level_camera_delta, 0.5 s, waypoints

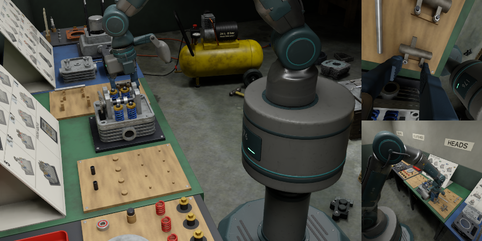R -166 613 1191, 12 99 3, 95 -13 28, 44. Base. Camera 635, -2 51 86, 100 4 0

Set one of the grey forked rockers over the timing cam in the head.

R500467499500500500490 B500500500
